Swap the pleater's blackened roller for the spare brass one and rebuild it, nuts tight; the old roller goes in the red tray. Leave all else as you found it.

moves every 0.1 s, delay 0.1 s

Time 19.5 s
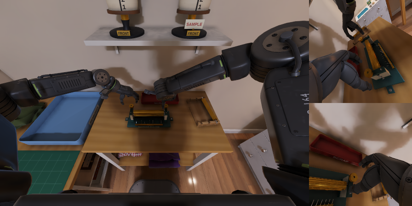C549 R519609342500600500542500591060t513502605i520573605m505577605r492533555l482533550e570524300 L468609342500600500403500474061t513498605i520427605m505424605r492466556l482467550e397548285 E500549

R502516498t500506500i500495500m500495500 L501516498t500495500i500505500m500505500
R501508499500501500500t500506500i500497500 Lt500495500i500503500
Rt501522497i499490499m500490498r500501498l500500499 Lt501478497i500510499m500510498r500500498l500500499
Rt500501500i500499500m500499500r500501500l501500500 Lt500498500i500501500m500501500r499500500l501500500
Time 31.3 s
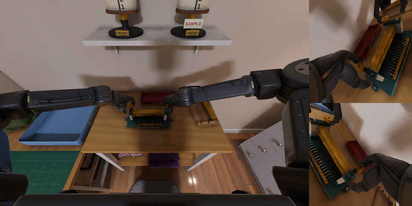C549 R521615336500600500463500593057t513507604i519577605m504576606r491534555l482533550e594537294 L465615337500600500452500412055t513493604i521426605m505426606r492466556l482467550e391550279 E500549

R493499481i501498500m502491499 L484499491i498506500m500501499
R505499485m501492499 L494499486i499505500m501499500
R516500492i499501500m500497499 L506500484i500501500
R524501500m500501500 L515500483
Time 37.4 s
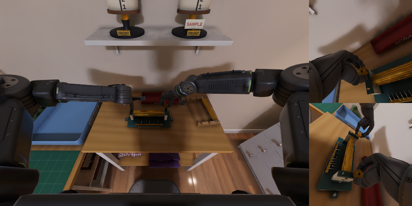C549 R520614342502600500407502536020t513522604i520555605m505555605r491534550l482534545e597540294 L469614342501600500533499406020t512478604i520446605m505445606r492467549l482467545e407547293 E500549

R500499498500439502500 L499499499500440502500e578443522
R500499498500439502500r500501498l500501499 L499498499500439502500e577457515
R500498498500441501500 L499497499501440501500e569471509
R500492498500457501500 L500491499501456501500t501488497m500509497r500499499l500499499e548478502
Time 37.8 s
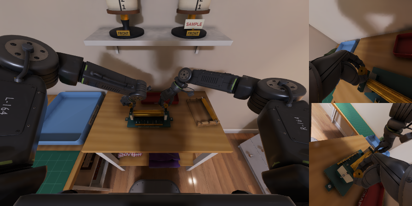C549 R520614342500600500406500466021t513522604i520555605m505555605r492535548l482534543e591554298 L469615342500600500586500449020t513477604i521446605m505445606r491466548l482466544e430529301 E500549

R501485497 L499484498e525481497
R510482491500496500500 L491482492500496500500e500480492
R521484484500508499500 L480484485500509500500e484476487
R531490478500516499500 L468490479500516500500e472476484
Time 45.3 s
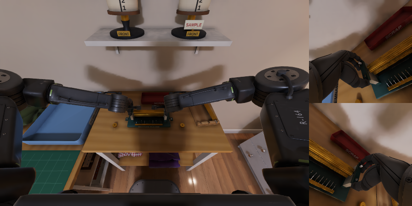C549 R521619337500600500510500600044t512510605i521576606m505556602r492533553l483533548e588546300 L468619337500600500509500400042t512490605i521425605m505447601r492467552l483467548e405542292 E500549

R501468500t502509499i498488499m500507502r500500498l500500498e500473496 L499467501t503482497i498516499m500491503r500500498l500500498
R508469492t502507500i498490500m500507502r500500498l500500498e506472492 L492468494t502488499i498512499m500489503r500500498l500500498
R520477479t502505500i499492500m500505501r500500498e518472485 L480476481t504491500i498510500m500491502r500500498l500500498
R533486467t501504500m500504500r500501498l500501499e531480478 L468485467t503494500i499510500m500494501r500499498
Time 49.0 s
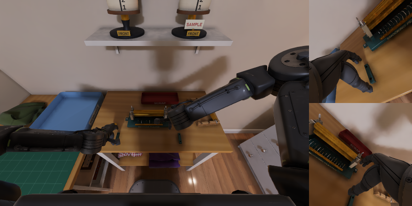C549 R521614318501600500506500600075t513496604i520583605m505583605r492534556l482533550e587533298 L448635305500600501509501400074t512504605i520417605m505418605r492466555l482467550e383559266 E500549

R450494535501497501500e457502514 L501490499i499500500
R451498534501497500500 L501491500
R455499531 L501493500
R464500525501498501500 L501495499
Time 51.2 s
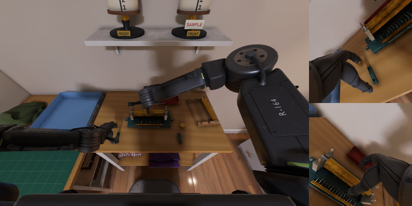C549 R495612337500600500501500600074t513496604i520583605m505582605r492534556l482533550e563535305 L448630305500600501509501400074t512504605i520417605m505418605r492466555l482467550e382557264 E500549

R500509498t500512500i500487500m500489500
R500509499t500512500i500488500m500488500e496504501
R500509499t500506500i500497500m500497499
R501510499t501524496i499488499m500488498r500500498l501500499
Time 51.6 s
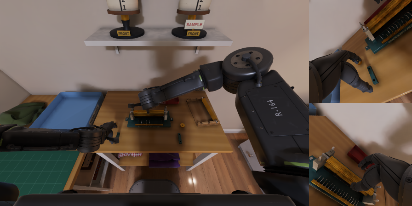C549 R495615337500600500501500600045t513510605i520567605m505568606r492534556l482533550e562537305 L448630304500600500509500400074t512504605i520417605m505418605r492466555l482467550e382557264 E500549

R501513498t500503500i500497500m500496500r500499500l501500500
R501516498t501512498i500492499m500492499r500500499
R501517499500499500500t499492501i501502500m500501500r500500501l500500501
R501516499m500502501
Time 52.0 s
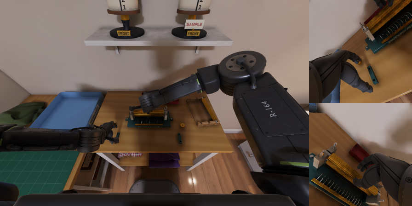C549 R495620337500600500501500600025t513523603i519560605m505561604r492534555l483533550e561539306 L448630305500600501509501400074t512504605i520417605m505418605r492466555l482467550e382557264 E500549

R501510499m500503501
R501505499
hold
hold
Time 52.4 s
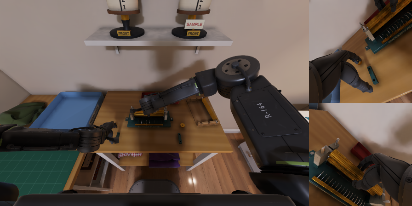C549 R495623337500600500500500600036t512515604i520563605m505564605r492534556l482533550e561542306 L448630304500600501509501400074t512504605i520417605m505418605r492466555l482467550e382557264 E500549

hold
Rt500503500i500498500m500497500
Rt500505500i500496500m500495500
Rm500495500
Rt500504500i500496500m500495500
Rt500504500i500497500m500495500
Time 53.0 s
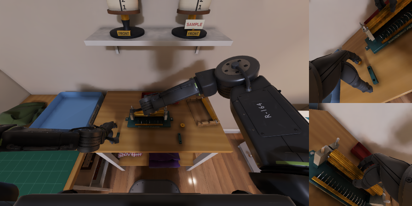C549 R495623337500600500500500600028t512519604i520560605m505559605r492534556l482533550e561542306 L448630304500600500509501400074t512504605i520417605m505418605r492466555l482467550e382557264 E500549

Ri500496500m500495500
Rt500504500m500497500
Rt500504500i500496500m500500499
Rt500501500i500501500m500498499
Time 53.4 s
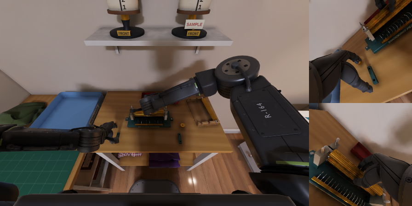C549 R495623337500600500500500600021t513523604i520556605m505556606r492534556l482533550e561542306 L448630304500600500509500400074t512504605i520417605m505418605r492466555l482467550e382557264 E500549

Rt501507498i499497499m500494498r500500499l500500499
Rt501515495i499493498m500490497r500500497l500500498
Rt502519493i499490497m499489495
R501497499m499489496l501500498
R501489499t502518494m499488496r500500498l501501498
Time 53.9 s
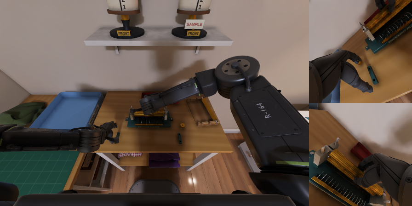C549 R495624337500600500500500600018t513525604i520555605m505555605r492534553l482533548e561542306 L448630304500600500509500400074t512504605i520417605m505418605r492466555l482467550e382557264 E500549

R501479499r500500498e502485498
R501467499i498491497r500500498l500500498e504477496
R503459499500502500500t502519493r500500498l500500498e506475495
R511461500500507500500e509479495
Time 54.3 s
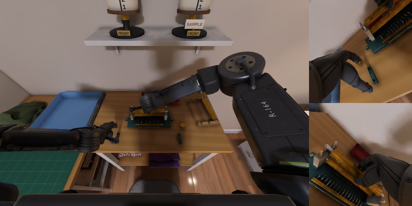C549 R495618337500600500500500600018t513524604i520555605m505554606r492534551l482534546e562538305 L448630304500600500509500400074t512504605i520417605m505418605r492466555l482467550e382557264 E500549

R522468502500513500500t501519493r500500498l500500498e513483495
R532480504500518500500e513486495
R537490506500521500500e508482494
R540496506500523500500t500519493r500501499l500501499e502478493
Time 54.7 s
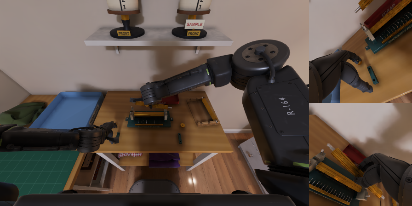C549 R501608338500600500513500599018t513524604i519555605m505554606r492534549l482534544e566532303 L448630304500600500509500400074t512504605i520417605m505418605r492466555l482467550e382557264 E500549

R540498506500523500500e501479493
R540499506500523500500e501480493
R541500506500523500500e503485494
R542502506500523500500m500489495r499501499e507493496
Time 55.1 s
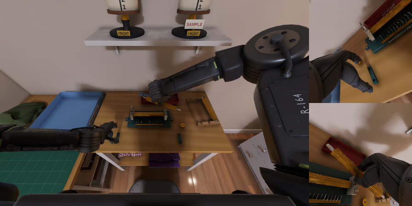C549 R514608340500600500539500592018t513524604i519555605m504554606r492534548l482535543e568524301 L448630304500600500509500400074t512504605i520417605m505418605r492466555l482467550e382557264 E500549

R543503506500523499500e511501498
R543505507501523499500e514506499
R544507507500524499500e515507499
R544510506500523500500e515510500
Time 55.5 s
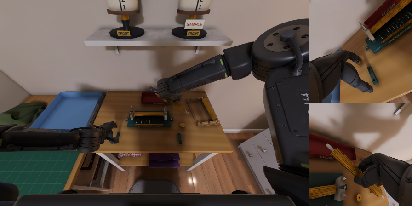C549 R528609343500600500563500578018t513524604i519555605m505554606r491535547l482535543e572523300 L448630304500600500509500400074t512504605i520417605m505418605r492466555l482467550e382557264 E500549

R545512506500523500500e515511500
R546513506501523500500e515513500
R546514507501523500500e515514500
R546514507500523500500e514515500
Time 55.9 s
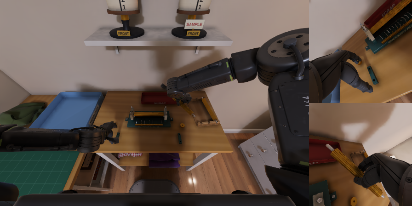C549 R544614345500600500582500557018t513524604i519555605m505554606r491535547l482535543e578527299 L448630304500600500509500400074t512504605i520417605m505418605r492466555l482467550e382557264 E500549

R546514507500523499500e513516500
R546514506500523499500t499519494i500491498r500501500e512517500
R545515506500522499500e510518501
R539521505500519500500e508521502
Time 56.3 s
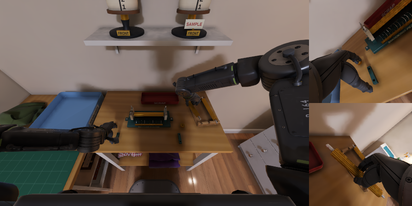C549 R559620348500600500595500532018t513524604i519555605m505554606r491535547l482535543e583532299 L448630304500600500509500400074t512504605i520417605m505418605r492466555l482467550e382557264 E500549

R531526504501515500500e503523504
R518525502501510500500
R508519500t502520493i499493498 L500500499
R502509499
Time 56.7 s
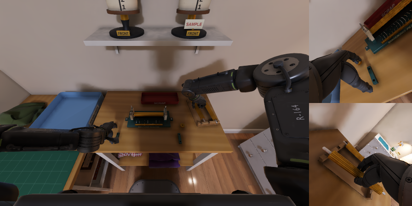C549 R571629350500600500599500513018t511524604i520554605m505554606r491536547l482535543e585539300 L448630304500600500509500400074t512504605i520417605m505418605r492466555l482467550e382557264 E500549

hold
hold
hold
hold
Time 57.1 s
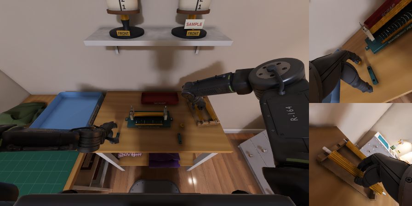C549 R572632350500600500599500511018t511524604i520554605m505554606r491536547l482535543e584541300 L448630304500600500509501400074t512504605i520417605m505418605r492466555l482467550e382557264 E500549

hold
R499497499
Rt503519493i499492497
hold
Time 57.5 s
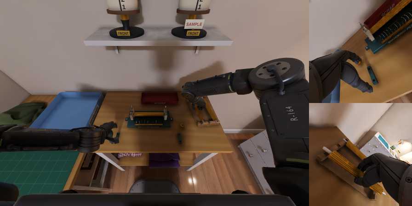C549 R571632350500600500599500511018t511524604i520554605m505554606r491536547l482535543e584541300 L448630304500600500509500400074t512504605i520417605m505418605r492466555l482467550e382557264 E500549

hold
R500501500
R501505501499501500500
R501509502
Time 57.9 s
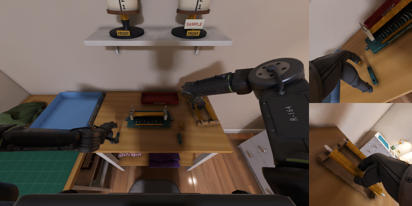C549 R571632350500600500599500511018t512524604i520554605m505554606r491536547l482535543e584541300 L448630304500600500509500400074t512504605i520417605m505418605r492466555l482467550e382557264 E500549

R501510501
R501509500500501500500
R501508499
R500505499
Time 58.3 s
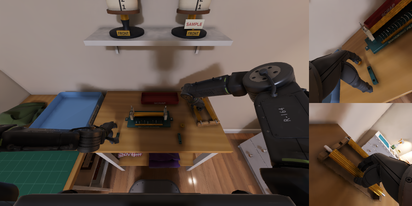C549 R572637351500600499599500510018t512524604i520554605m505554606r491536547l482535543e583546301 L448630304500600500509500400074t512504605i520417605m505418605r492466555l482467550e382557264 E500549

hold
hold
hold
R500498499t501515495i499494498m500491496 L501497500
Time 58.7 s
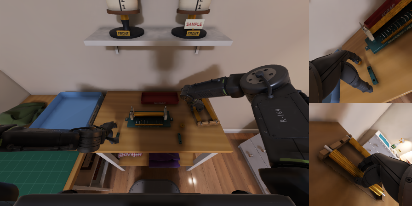C549 R572638351500600499600500510018t512524604i520554605m505554606r491536547l482535543e582546301 L448630304500600500509500400074t512504605i520417605m505418605r492466555l482467550e382557264 E500549

R500497499t500505499i500498500m500497499 L502495502
R501494499t500499500i500501500m500501500 L504491504
R501491498t500499500i500501500m500501500 L505489506
R500484498t500499500i500502500m500502500 L506486508
